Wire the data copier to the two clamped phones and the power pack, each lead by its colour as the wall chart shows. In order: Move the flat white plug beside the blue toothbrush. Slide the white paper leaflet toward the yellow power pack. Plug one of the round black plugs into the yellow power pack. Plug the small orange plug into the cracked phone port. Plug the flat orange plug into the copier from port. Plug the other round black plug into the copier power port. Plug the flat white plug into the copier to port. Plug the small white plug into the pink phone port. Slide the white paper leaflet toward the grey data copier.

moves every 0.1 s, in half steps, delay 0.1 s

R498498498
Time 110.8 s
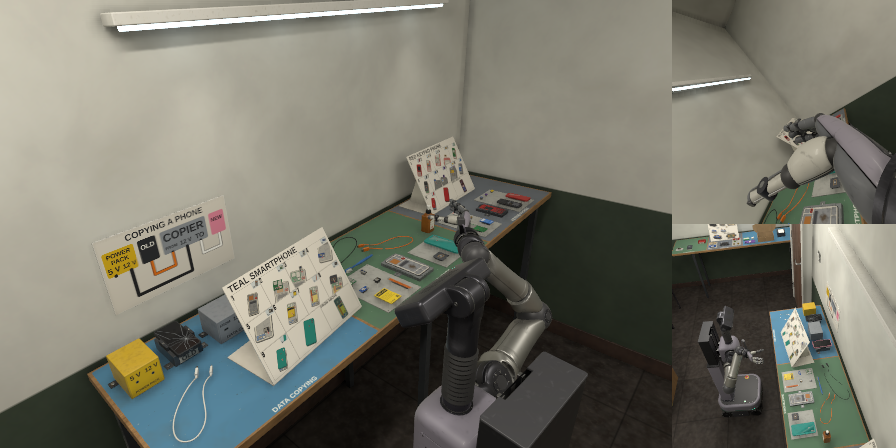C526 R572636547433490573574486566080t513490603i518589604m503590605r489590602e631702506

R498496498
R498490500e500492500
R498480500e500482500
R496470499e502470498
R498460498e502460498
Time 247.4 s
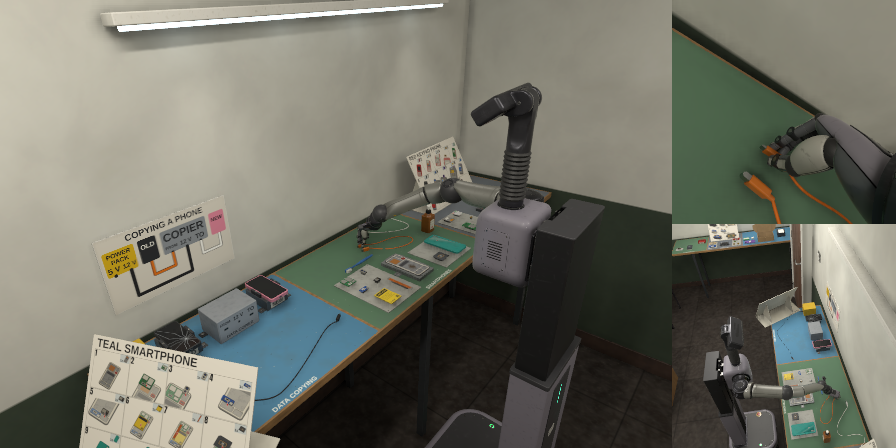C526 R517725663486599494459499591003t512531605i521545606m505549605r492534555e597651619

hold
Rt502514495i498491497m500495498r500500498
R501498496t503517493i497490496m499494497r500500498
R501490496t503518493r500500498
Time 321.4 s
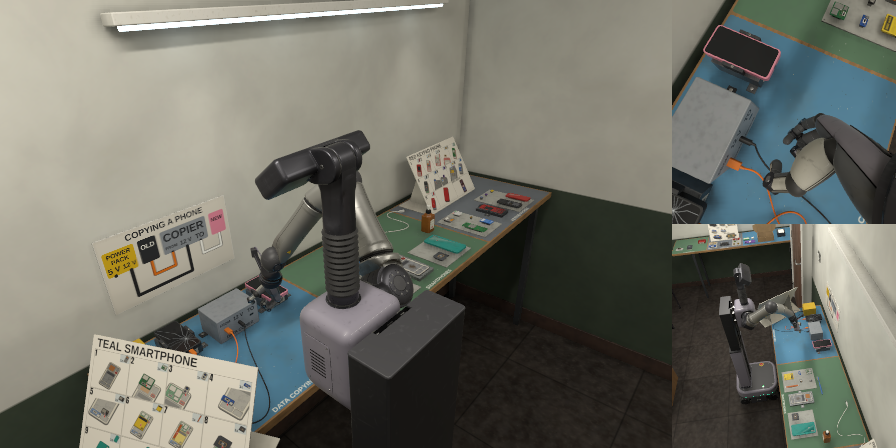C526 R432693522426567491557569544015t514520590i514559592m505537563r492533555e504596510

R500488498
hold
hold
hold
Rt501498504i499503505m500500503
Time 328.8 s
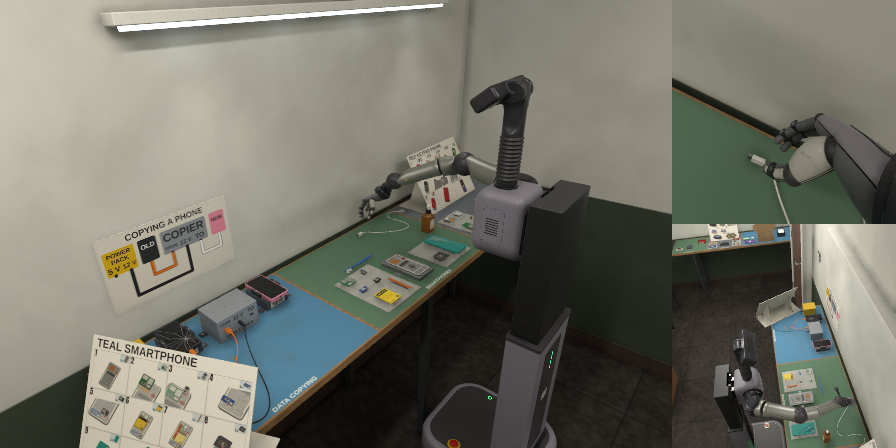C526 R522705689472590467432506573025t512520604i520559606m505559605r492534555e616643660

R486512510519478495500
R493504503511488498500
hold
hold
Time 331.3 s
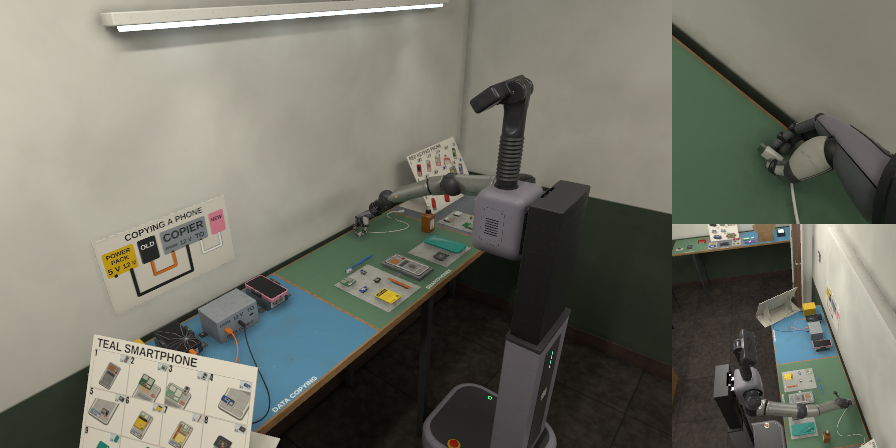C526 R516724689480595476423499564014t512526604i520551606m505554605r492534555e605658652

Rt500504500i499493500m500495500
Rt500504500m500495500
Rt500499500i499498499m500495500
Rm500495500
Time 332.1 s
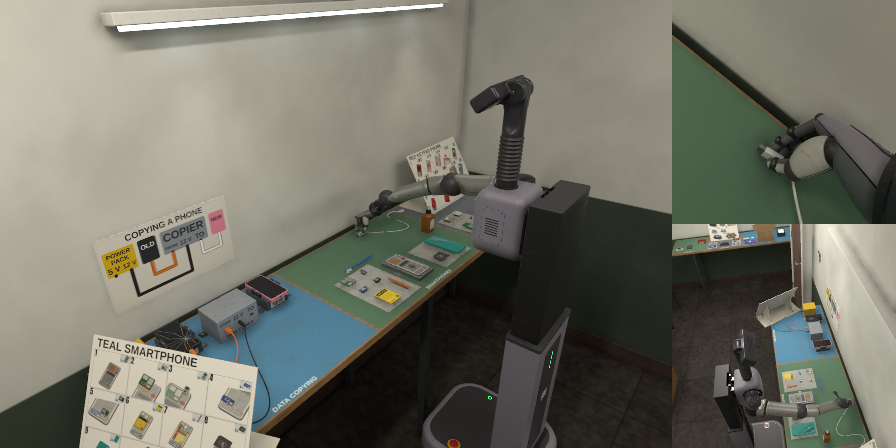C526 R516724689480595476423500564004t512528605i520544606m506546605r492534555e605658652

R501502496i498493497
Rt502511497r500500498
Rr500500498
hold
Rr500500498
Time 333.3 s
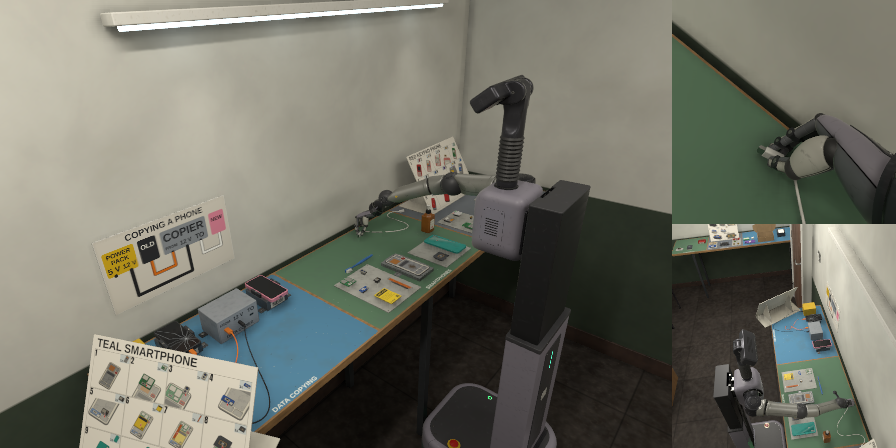C526 R516723688480595476423500564003t512530604i521543606m506547605r492535548e606656653

R505420497507500507500
R505406493512500512500t503514495
R508408491515502517500e533402522
R508420489515502517500
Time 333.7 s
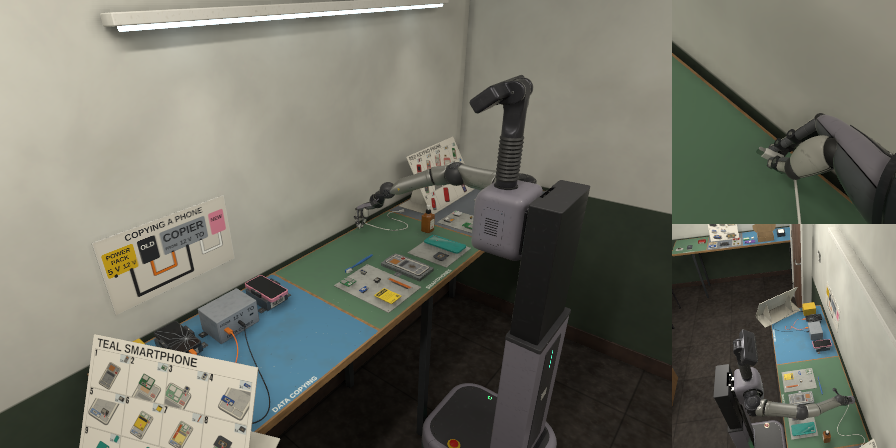C526 R516712688477595480423495564003t511529605i520542606m505547605r492536547e610647657

R510430489515502517500
R510434489513502516500e515418492
R510436488513502518500e532446503
R510434488513502518500
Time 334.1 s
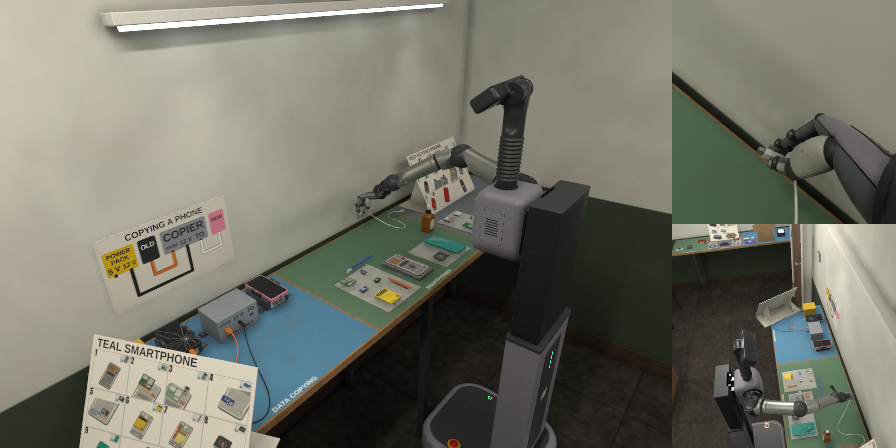C526 R517699687466594490425480563003t511529605i520542606m505547605r492536547e614630657

R508432489517502521500
R508424491519502521500
R510406489524502526500t505516495
R513384484529504531500
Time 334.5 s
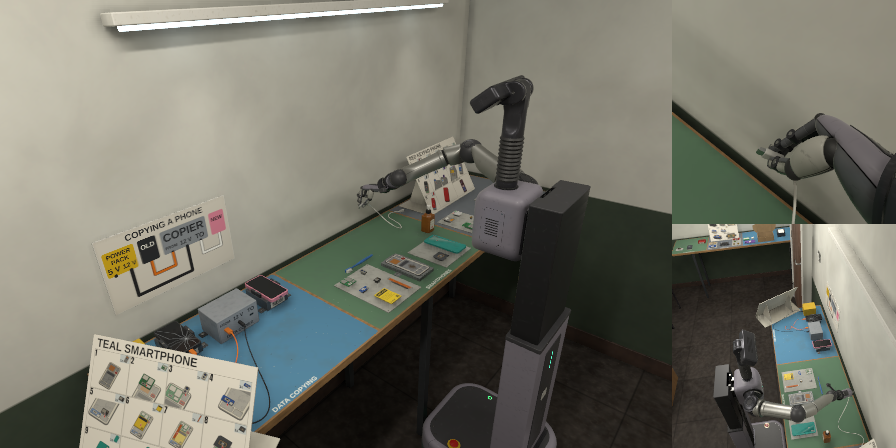C526 R519685686454589500430463561003t511529605i520542606m505547605r492536547e627629662

R515368480533504536500
R518364479531506536500t504517494m500494497e559506512
R518364477529506531500t505519493i497491496m499493497e545502508
R518368475528506529500t505521492i497490496m499492496e538490502
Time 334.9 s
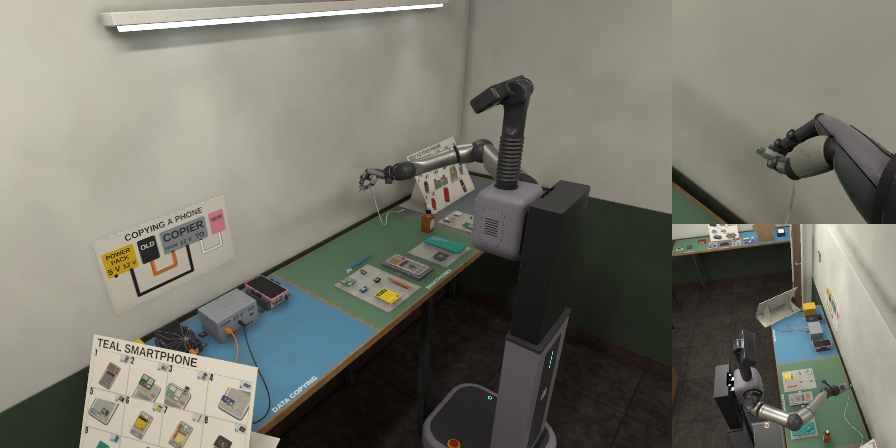C526 R521662684437576517442439554003t511529605i520542606m506546605r492536547e637630665

R519368473528506527500e531482499
R519370471526506527500t505518494i497492497m500494497
R521370469524506524500t505515495i497494497m500495498
R524376464521508522500
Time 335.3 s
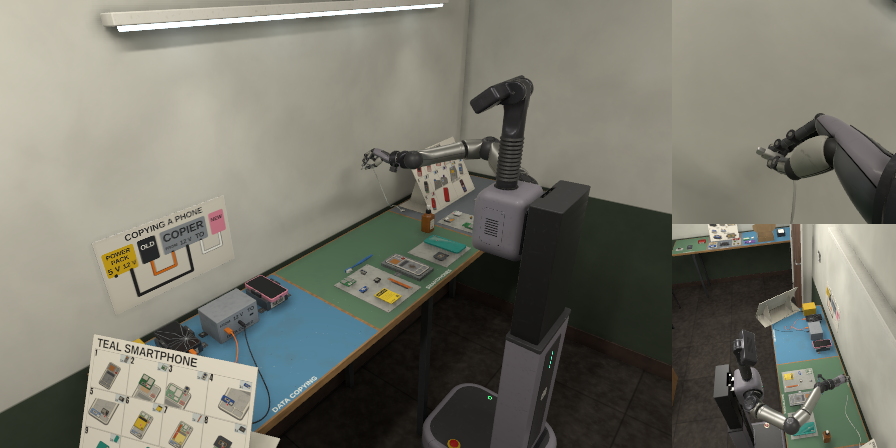C526 R524638680426560531455423545003t511528605i520542605m505546605r492536547e642626664

R530388452508512512500t504516495
R539404440494514501500e515448482
R548420419476518486500e512436476
R556436406462520473500t505518493
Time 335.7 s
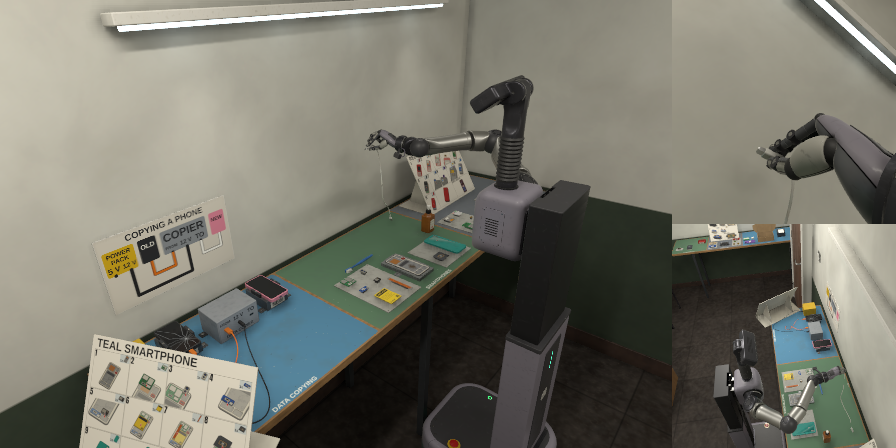C526 R529620673425553538464418544003t511528605i520542605m505546605r492536547e644620662

R562448395451522463500t505520493i498493497m500495497
R563456391448522461500t505521492i498492497m499494497
R560460396449522463500t505522491i497491496m499493496
R554466410455518466500t505521492
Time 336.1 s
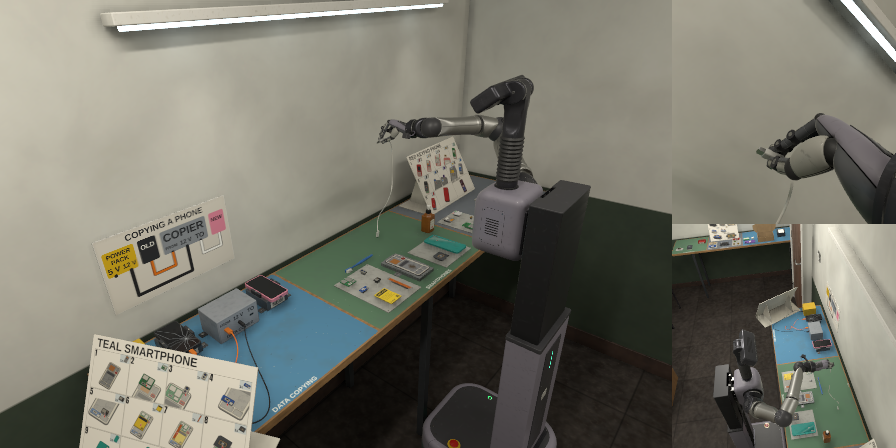C526 R542610654443577528458443571003t511528605i520542605m505546605r492536547e645603654

R540474434466514474500e483464471
R524482455479510482500
R510490477489506492500
Rt505516495i499494498m500496499
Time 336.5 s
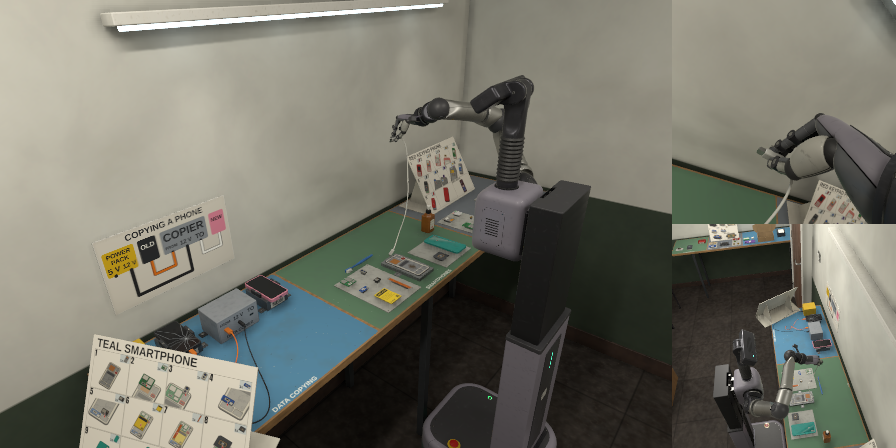C526 R549606643456588516457464583003t511528605i519542605m505545604r492536547e643599650

R501498496498500500500
Rm500496498
Ri499492497
hold
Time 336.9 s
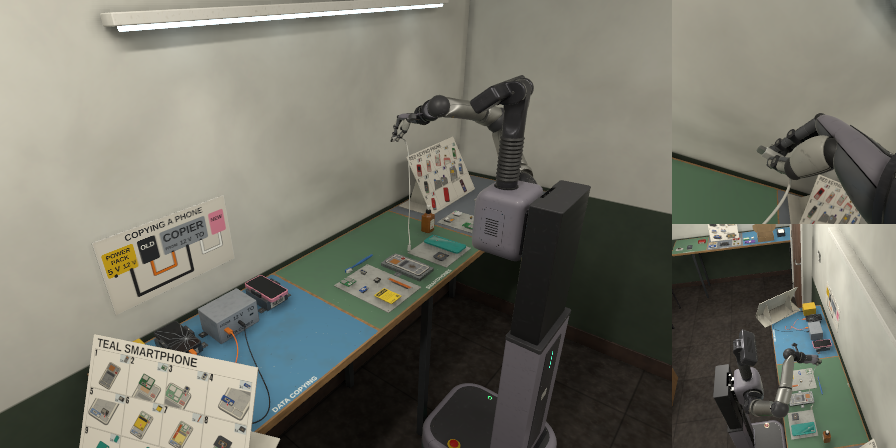C526 R549606642458589515458466584003t512529605i519543606m505546605r492536547e642598649

hold
hold
B500504500
B500511500
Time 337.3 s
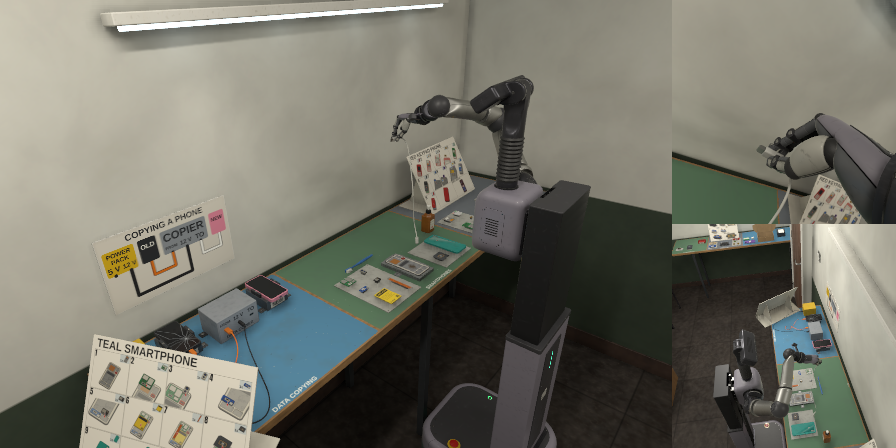C526 R549606642458589515458466584003t512529605i521543606m505546605r492536547e642598649

B500520500
B500529500
B499537500
B499544500
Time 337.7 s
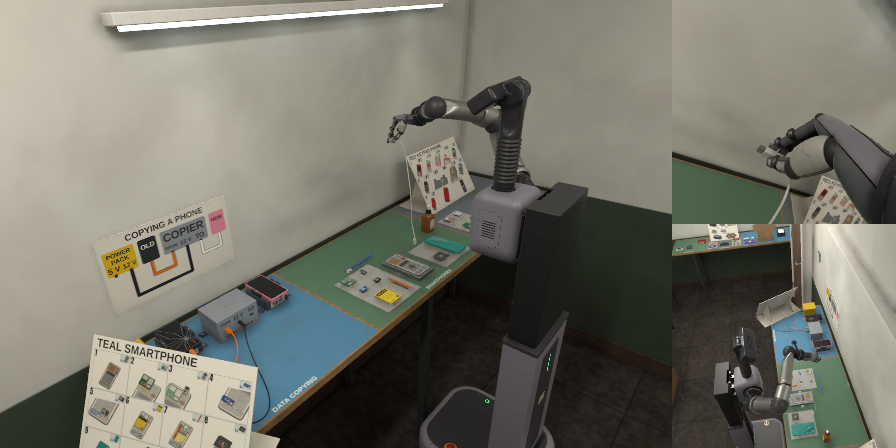C526 R544606637457589515458466584003t512529605i521543606m505546605r492536547e637598644

B499550500
B500556500
B499561500
B499565500
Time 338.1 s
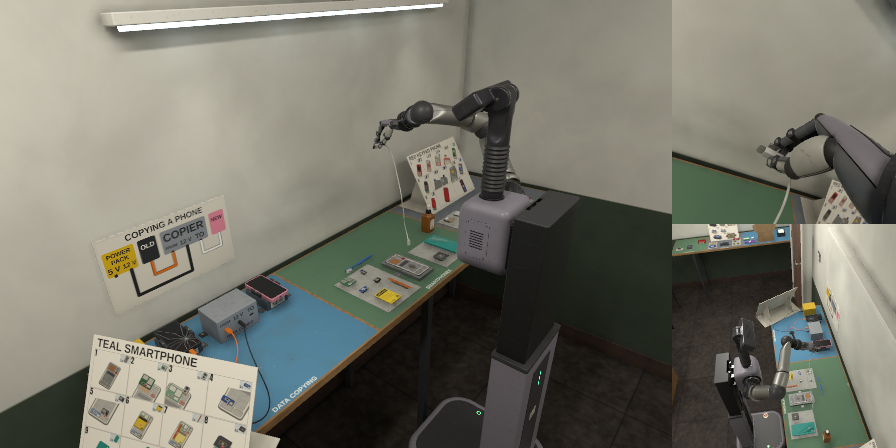C526 R530606621457589515458466584003t512529605i521543606m505546605r492536547e623598628

Ri496491496 B499568500
B500571500
B499572500
B499573500
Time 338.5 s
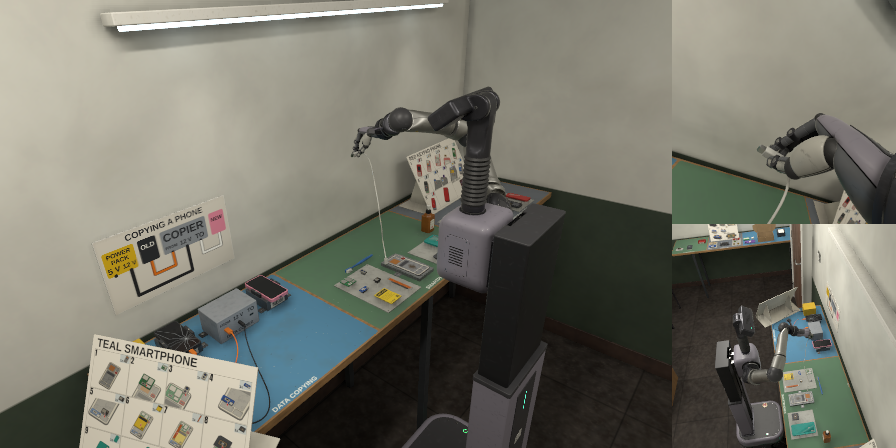C526 R508606597457589515458466584003t512529605i519544606m505546605r492536547e598598601

B499572500
B499570500
Rt502515495 B499567500
B499563500
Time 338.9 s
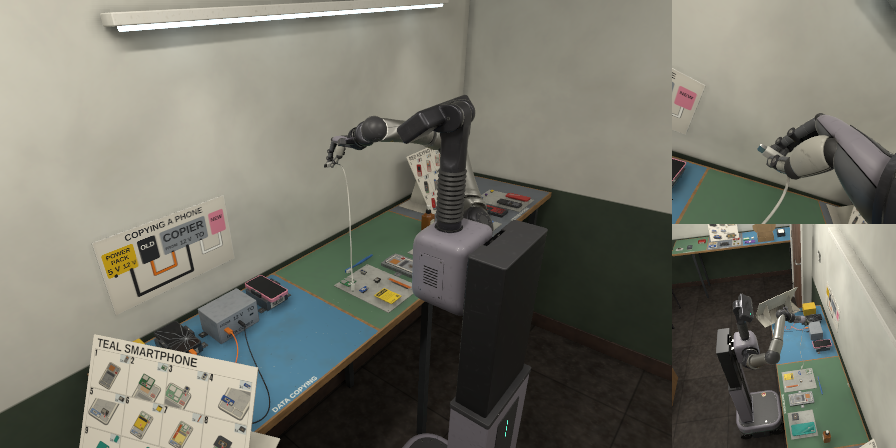C526 R487606574458589515458466584003t512529605i519544606m505546605r492536547e578598579

B499559500
B499554500
B500547500
B500540500
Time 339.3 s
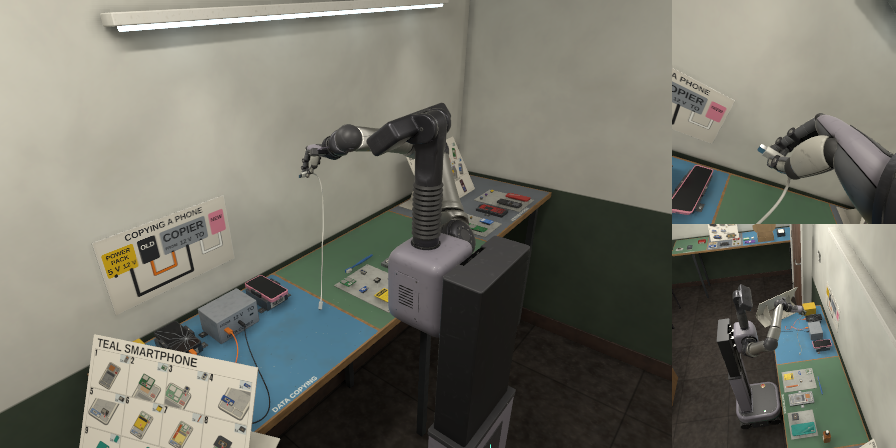C526 R471606556458589515458466584003t512529605i519544606m505546605r492536547e563598562

B500533500
B500525500
B500516500
B500508500
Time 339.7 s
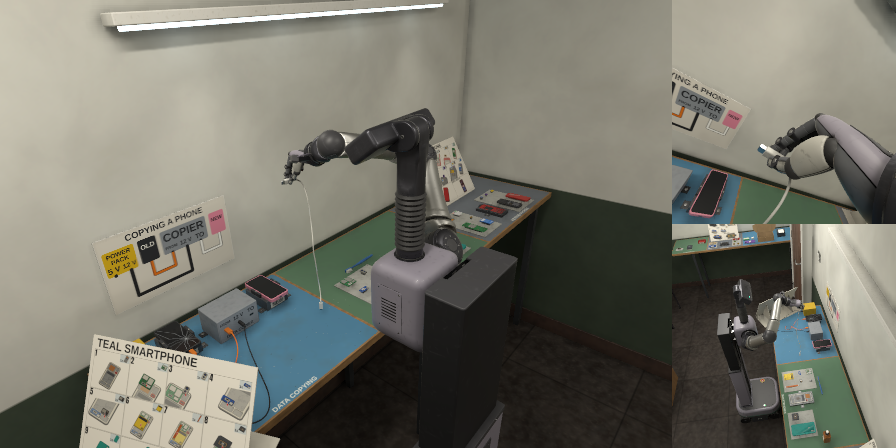C526 R462606547458589515458466584003t512529605i519544606m505546605r492536547e556598555

hold
hold
Ri499491497
hold
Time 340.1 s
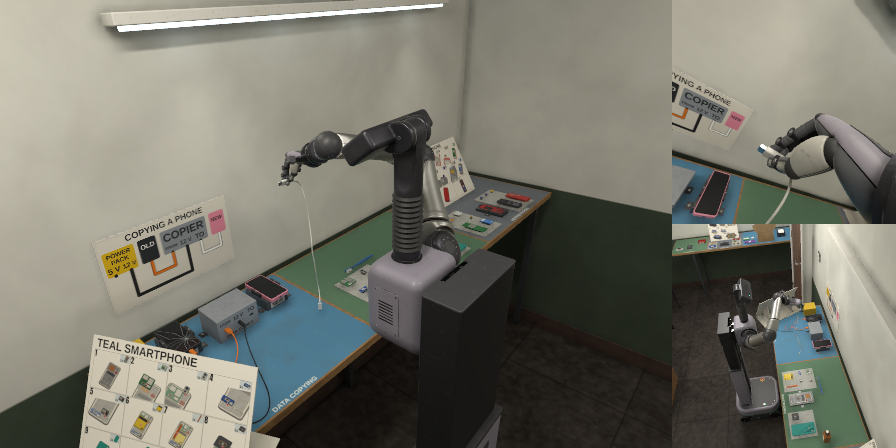C526 R462606546457589515458466584003t512529605i519544606m505546605r492536547e554598553

hold
hold
hold
hold
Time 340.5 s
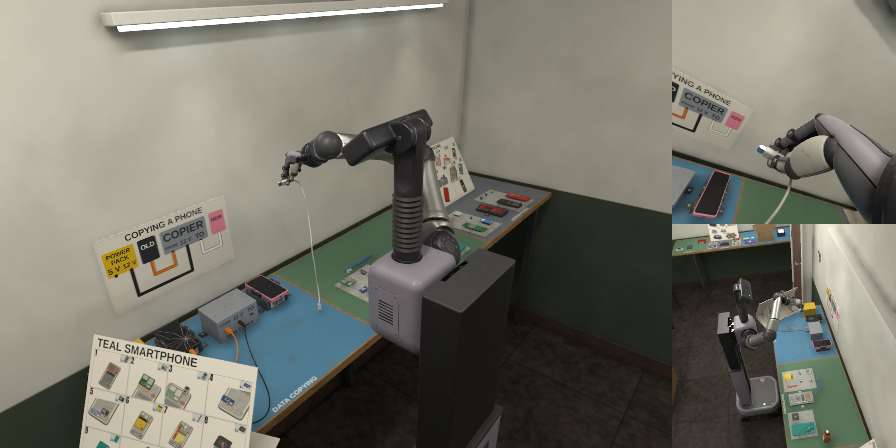C526 R461606546458589515458466584003t512529605i520544606m505546605r492536547e554598553

hold
hold
R497500493498506500500
R498504489494512499500
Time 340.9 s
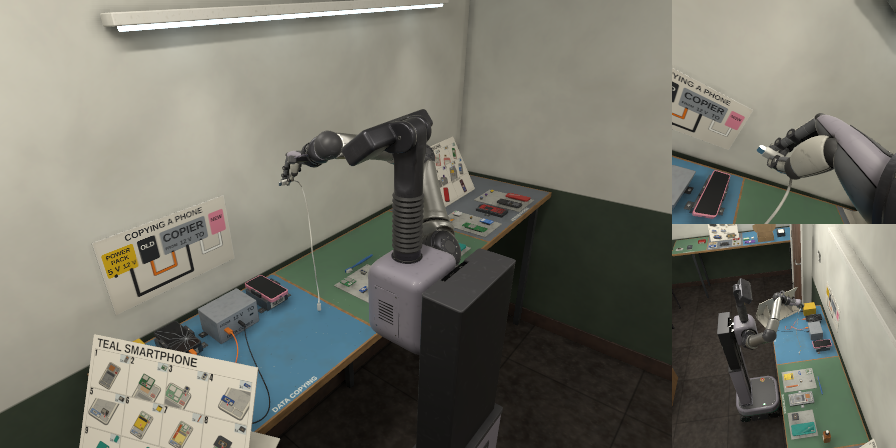C526 R461606546458589515458466584003t512529605i520544606m505546605r492536547e554598553

R495508479488524496500
R493512470483536495500
R490516462476548496500
R487520455472556497500e444462444
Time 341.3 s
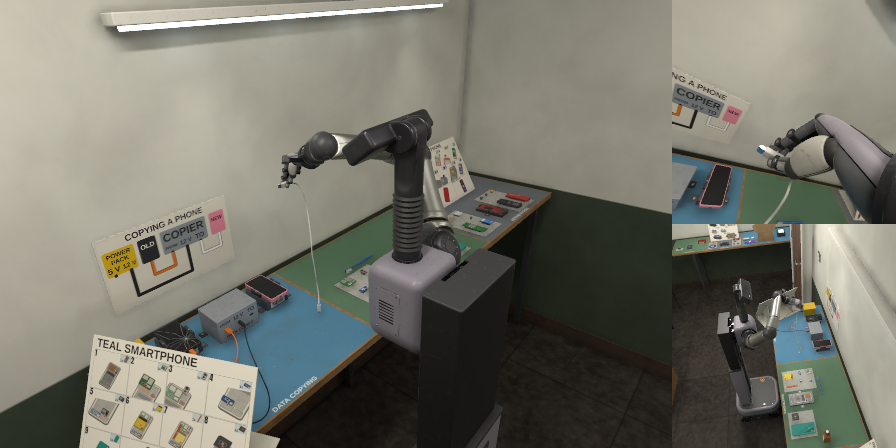C526 R461607543461591514468472591003t512529605i520544606m505546605r492536547e550595550

R490524454470560499500e448460435
R492526454471560501500i498491496m500495497e455462432
R494532461475552504500t503517494i497490496m500494497e462476449
R493540468481540503500t503519492i497489495m499493496e472484461
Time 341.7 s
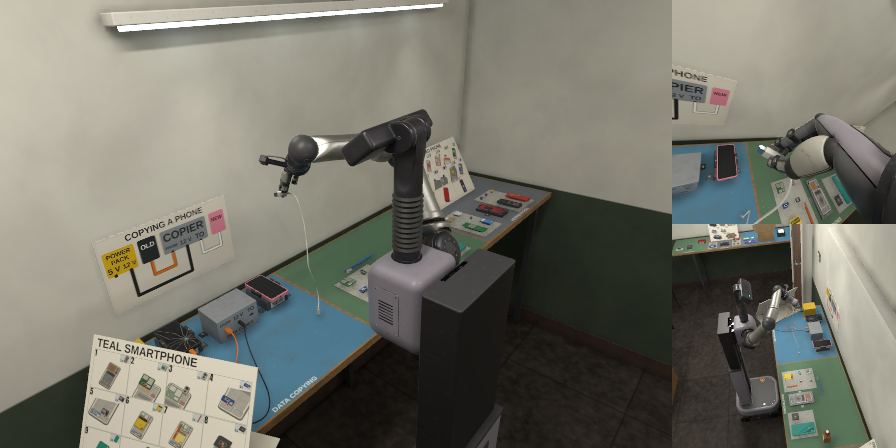C526 R459612535466593510507492599003t512529605i521543606m505547605r492536547e539588537

R495552479488526502500t503517493i497490496m499494497e486490477
R496562485492514501500t503514495i498491497m499495498e491496490
R500570490496506501500
R497574491496504501500
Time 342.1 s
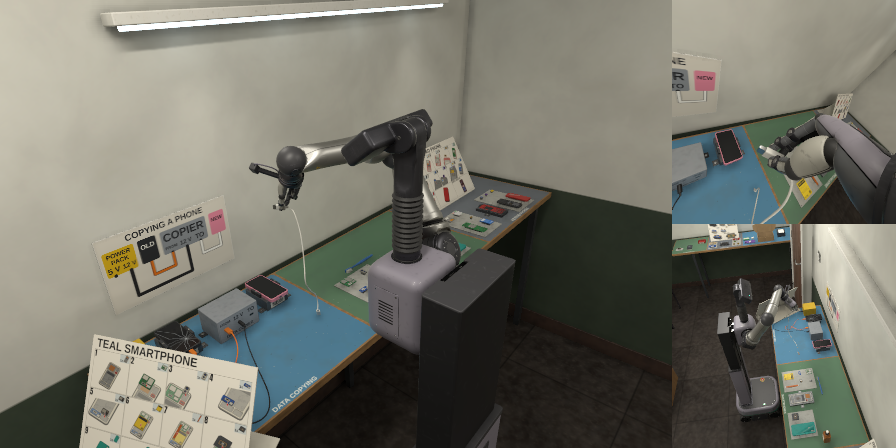C526 R459620531466594509522499598003t511529604i521544606m505547605r492536547e537587535

R493580491493504503500m500494497
R490586486487508504500
R485594479481512507500
R482598475474516510500
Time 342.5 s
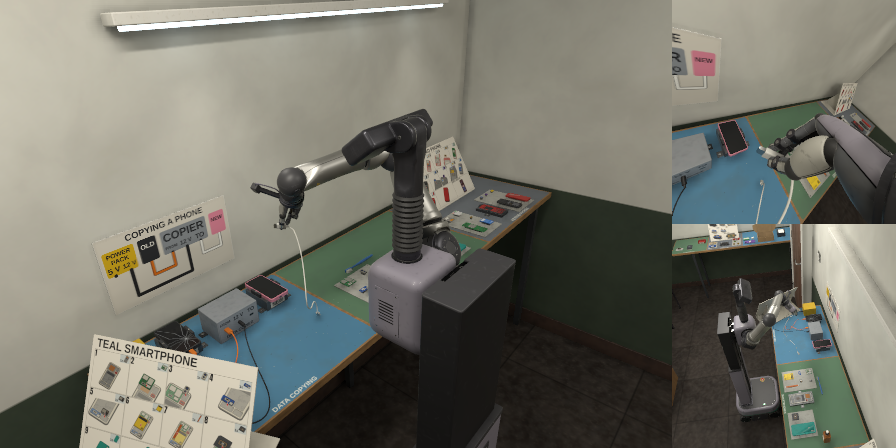C526 R457637529464593505526505596003t511529605i521543606m505547605r492536547e533590538

R478602472467520513500
R478604472465520512500
R478602472465522514500t504516494i497491496
R478602472465522516500t504518494m500493497
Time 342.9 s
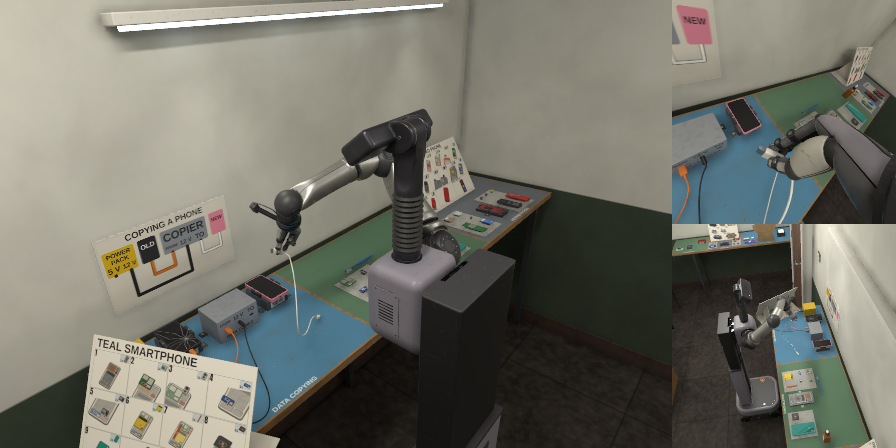C526 R454653525458591493535523591003t511529605i521543606m505547605r492536547e529595541

R479598478462522520500t504519492i496489495m499492496
R482594487459522526500t504520492
R484588499456522533500
R485584506453524539500
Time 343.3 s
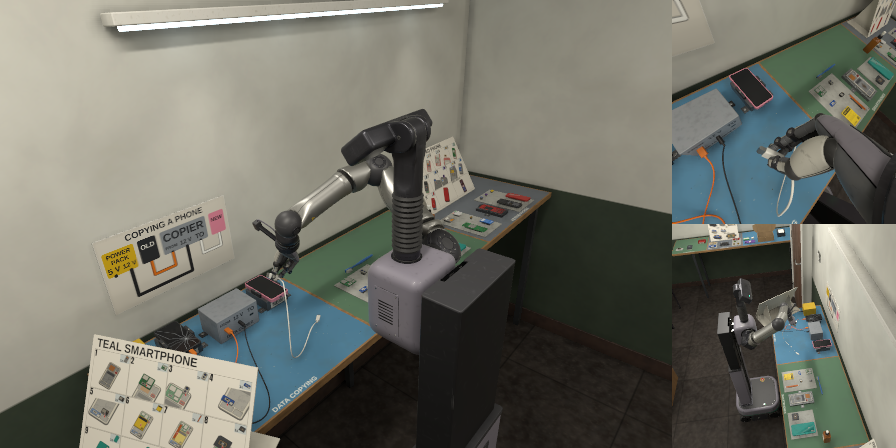C526 R449673520444580478542550575002t511530604i521543606m505547605r492536547e525606549

R484580510452524543500
R484580510452524545500
R484580511452526545500
R484580510452526545500e532598554
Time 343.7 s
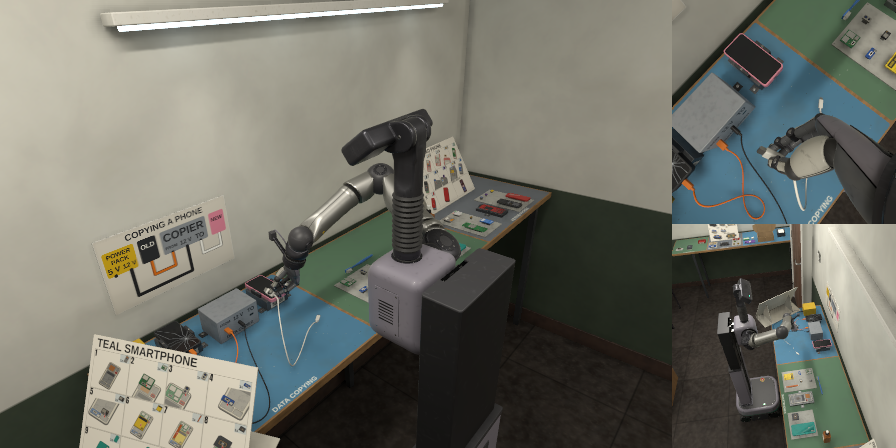C526 R445687522422554469535579550002t511529604i521543606m505547605r492536547e530618559

R484580510452524545500
R483582507452524545500
R480580509455522541500
R478578512461520536500
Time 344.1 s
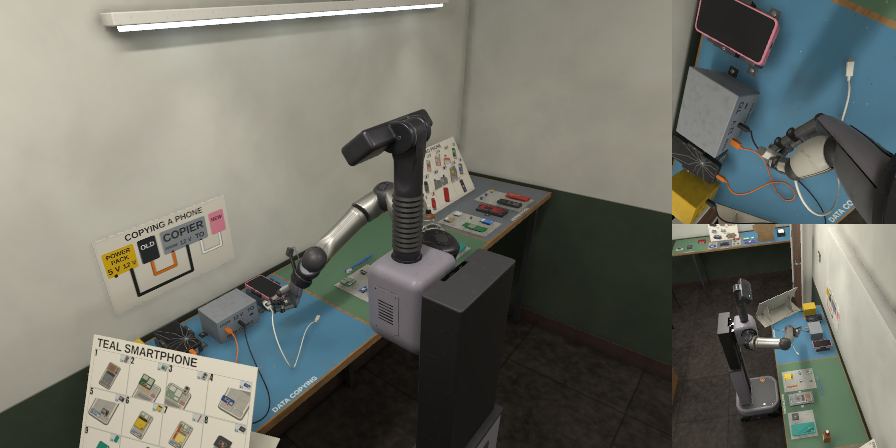C526 R441700524407521470516597519002t511530604i521543606m505547605r492536547e535640567

R477570518471516528500
R476562520483512519500
R481544519492506511500
R486530514497504506500t506520493i496488495m500491496
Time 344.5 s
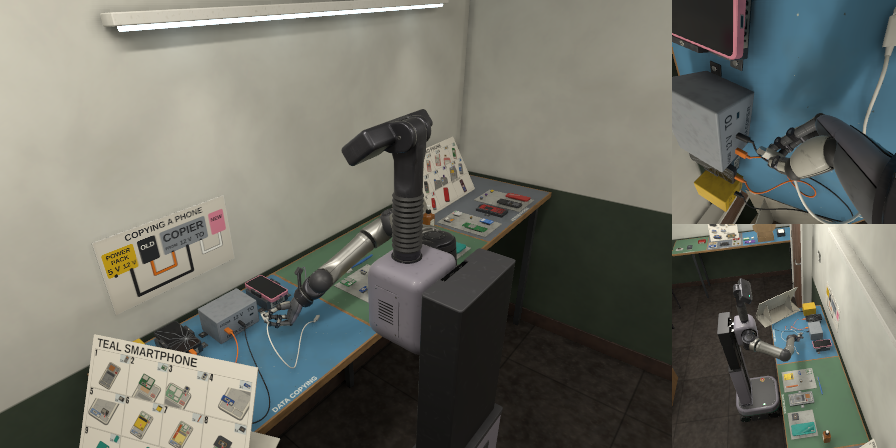C526 R437712527403502477502600501002t511530604i521543606m505547605r492536547e539658566

R491514507t505517494i496489495m500493496
Rt505515495i496491496m500494497
hold
Rm500495498
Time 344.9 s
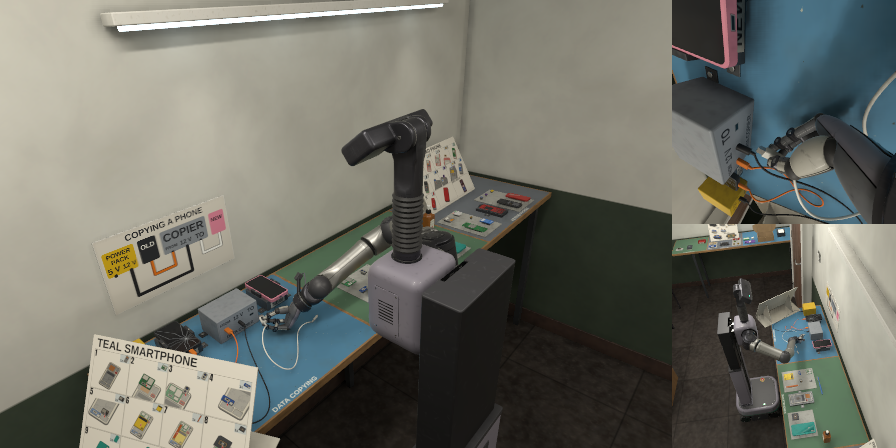C526 R436715528402500478500600500003t512529605i520543606m505546605r492536547e539660566

hold
hold
hold
hold
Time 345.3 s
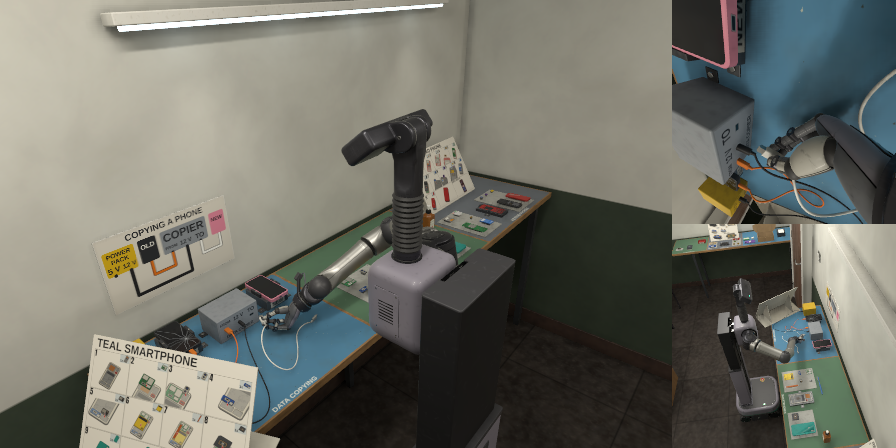C526 R436715528402500478500600500003t512529605i520544606m506546605r492536547e539660566

hold
hold
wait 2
R491502505495498495500
R482504511487498492500t504518494i497489496m499494497
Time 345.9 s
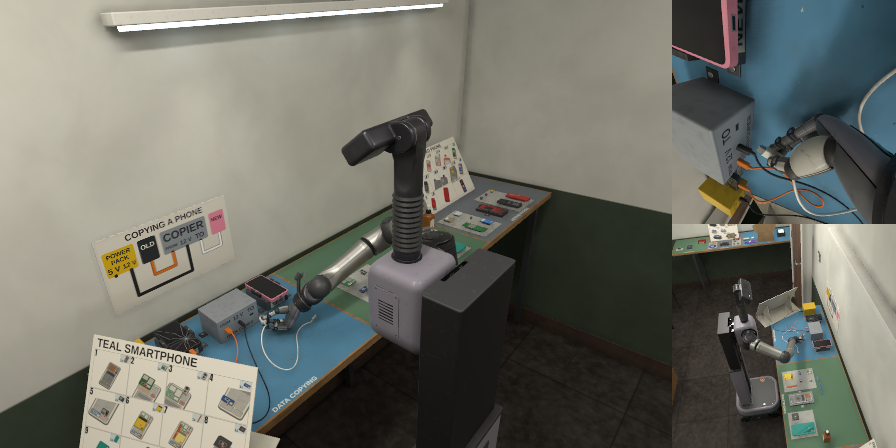C526 R436715529402501478501600499003t512529605i520544606m506546605r492536547e538660566

R473504516482498487500t504518493i497489495m499493496
R473504516482500487500i497488495
R482500513t504519492i497487494
R491500507495500495500t504518493i497488495
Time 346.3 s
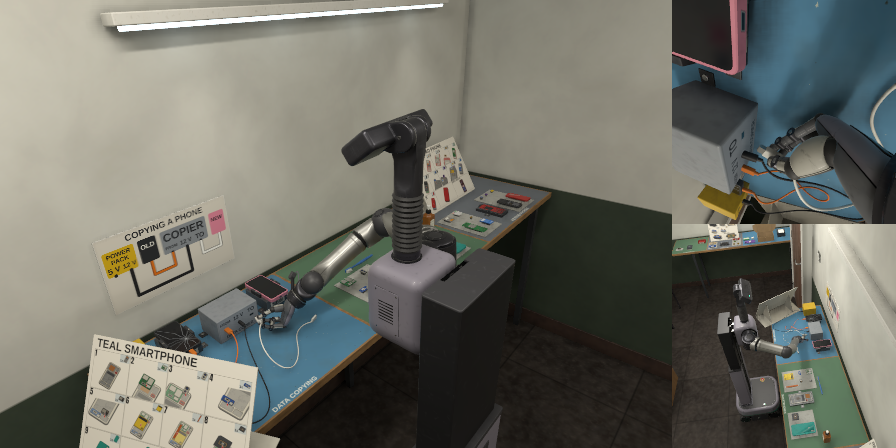C526 R431716532403505477508599489003t512529604i521543606m505546605r492536547e531651565

hold
hold
hold
hold
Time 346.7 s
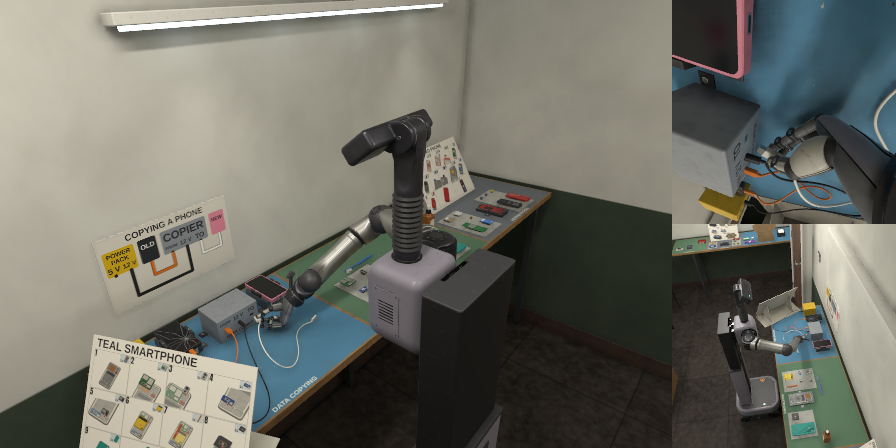C526 R431716532403506477509599488003t512529604i521543606m506546605r492536547e530649564

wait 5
R499502506505494505500
R496506513511488508500
R493510519514484511500
R491508519517484509500
R491506515511490506500
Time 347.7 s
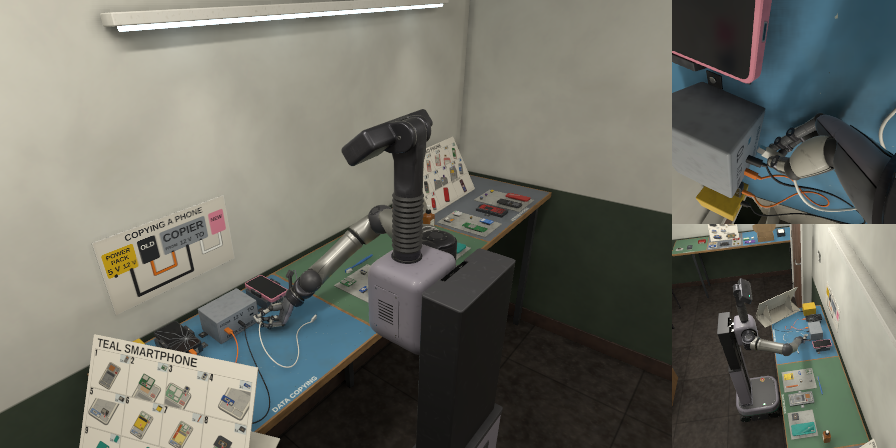C526 R430717534404503471505600494003t512529604i521543606m506546605r492536547e529649564

R492502509
R493500503
R495498503
R496500501
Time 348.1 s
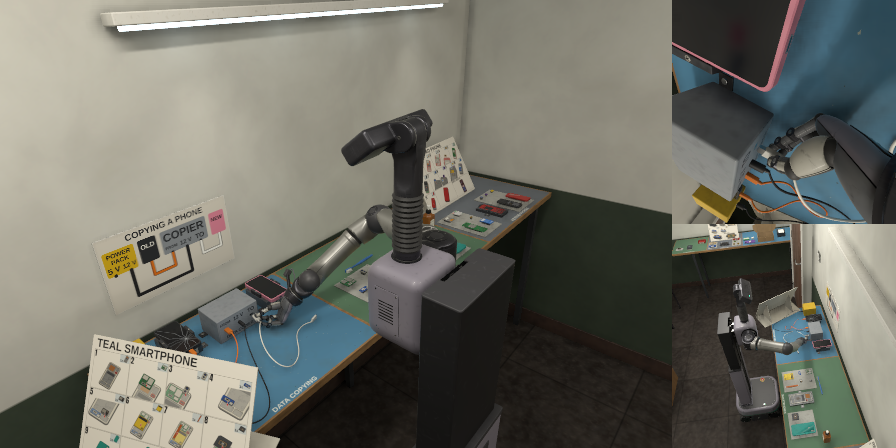C526 R429718536406502467503600499003t512529604i521543606m506546605r492536547e528649564

hold
R496500497500498500500
R496500497498496500500
R496500497498494498500
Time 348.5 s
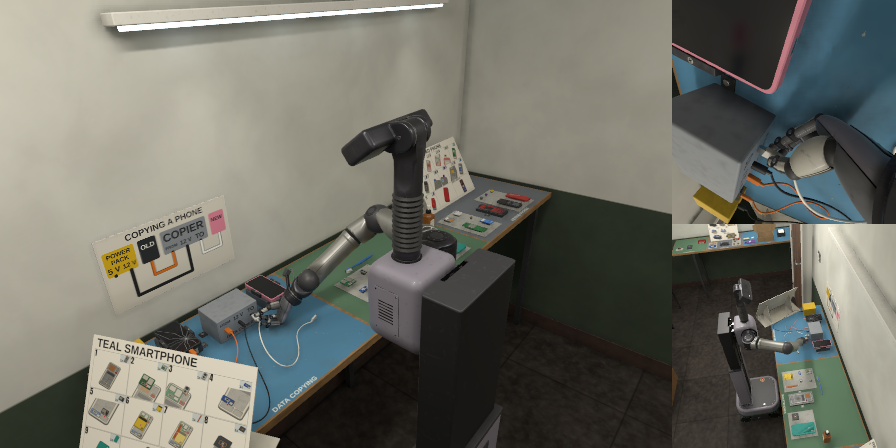C526 R428718537406502467503600499003t512529604i521543606m506546605r492536547e527648563

R496500497498494498500
R496500497498494498500
R496500497496494497500
R498500500496492497500
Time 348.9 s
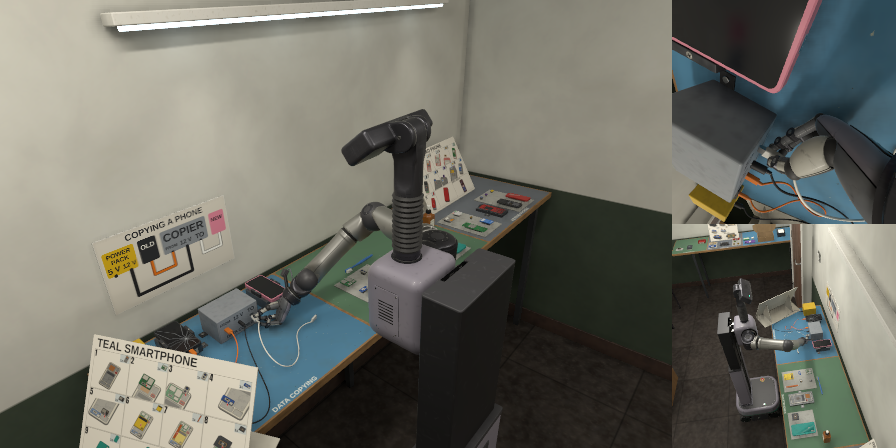C526 R428718536407503463504600497003t512529604i521543606m506546605r492536547e523644561

R500498502495488495500
R499496504495488495500
R499496506495486493500
R499496506495486493500t505521492i496487494
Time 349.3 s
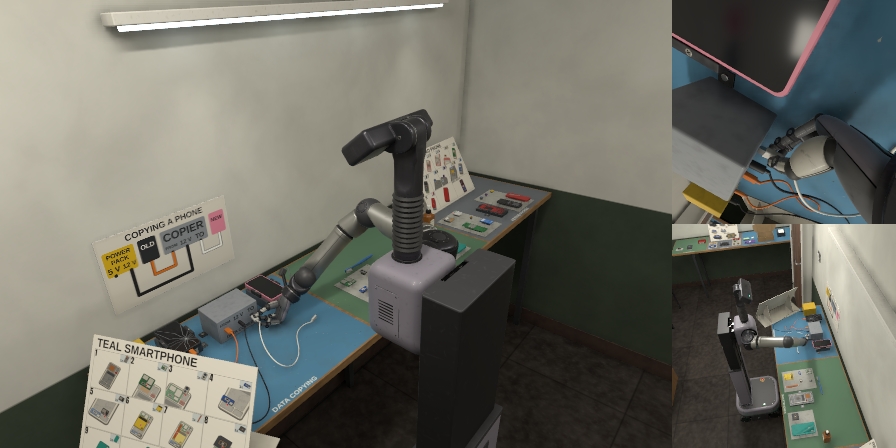C526 R428718537410504457507600494003t512529604i521543606m506546605r492536547e518639558

R499494506495488495500t505523490i495486493m499491496
R499494504496492497500t506525489i495485493m499490495
hold
R499496504i494484492
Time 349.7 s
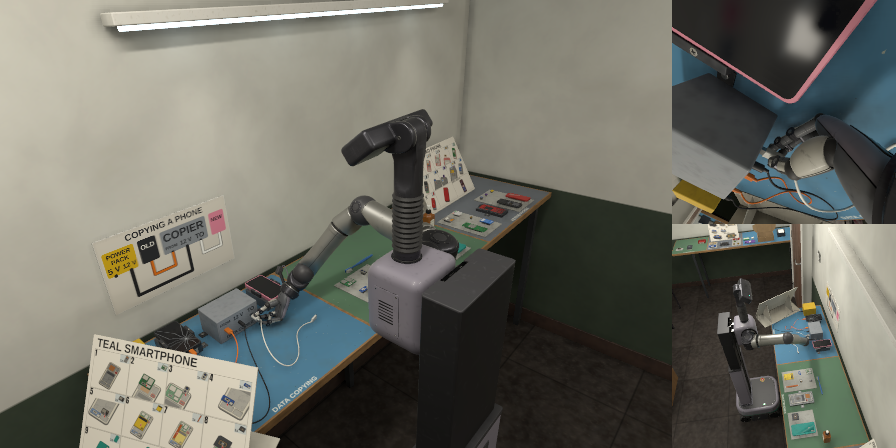C526 R428718537413505451510599492002t512530604i522543606m505546605r492536547e515637556

R499496504
R497496504
R496498501i496485493m499491496
hold
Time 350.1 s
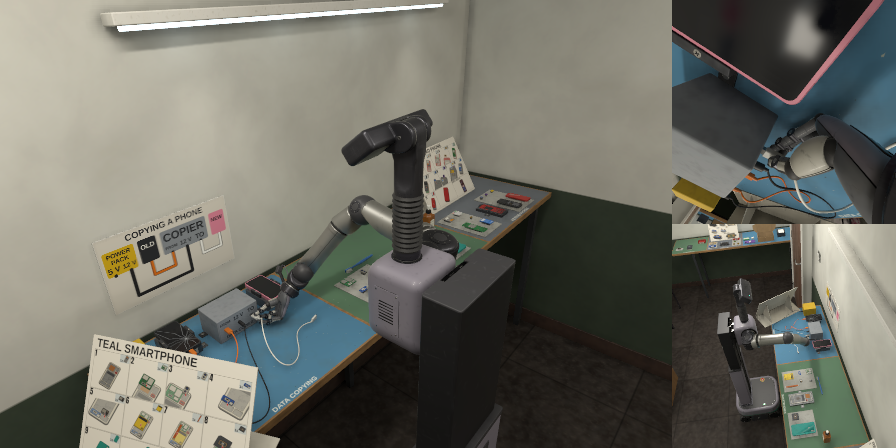C526 R428717538413505450511599492002t512530604i519543606m506546604r492536547e515637555

hold
Ri494484492m499491495
hold
hold
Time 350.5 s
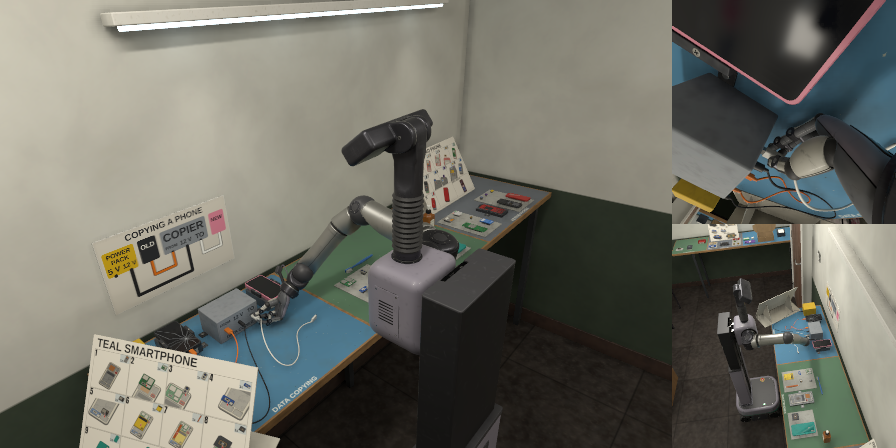C526 R428717538413505450511599492002t512530604i522543606m506546605r492536547e515637555

Rt508534481i494480489m499487492
Rt508536479i494479488m499486492
R496498501m499485491
R496498501m501484491
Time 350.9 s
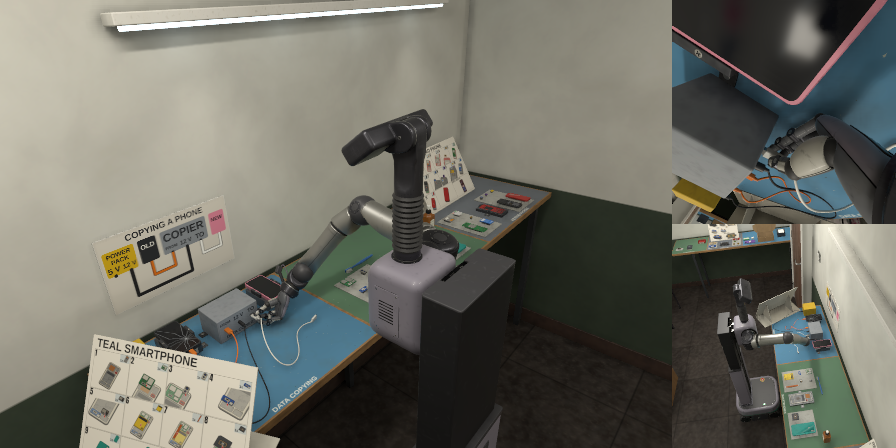C526 R428717538413505450511599492002t511530604i520543606m503546604r492536547e515637555

R495498503i494478488m500485491
Rm499486492
hold
Rm499485491
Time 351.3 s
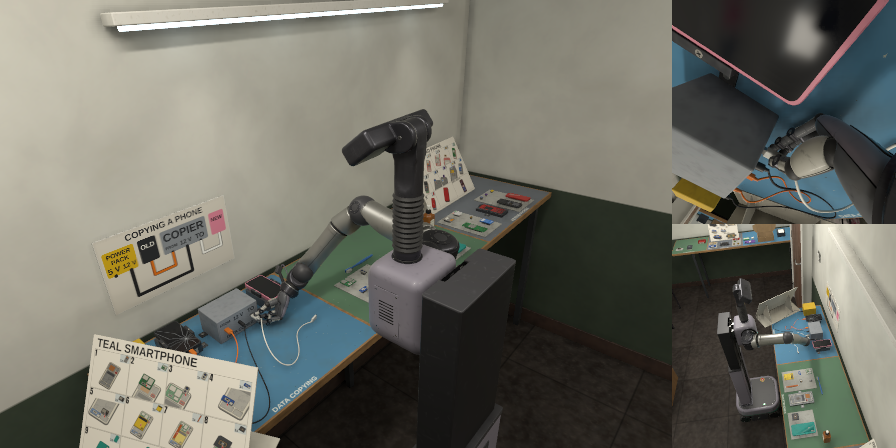C526 R428717538413505450511599492001t511530604i520543606m504546604r492536547e515637555

R493496503
R493496505
hold
Rm497486492
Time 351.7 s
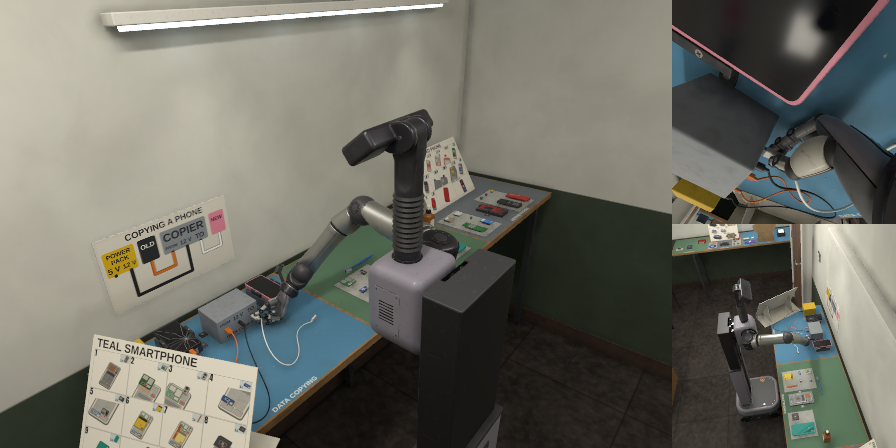C526 R428717538413505450511599492001t511531604i520543606m507546604r492536547e515637555

R491496507
hold
hold
hold
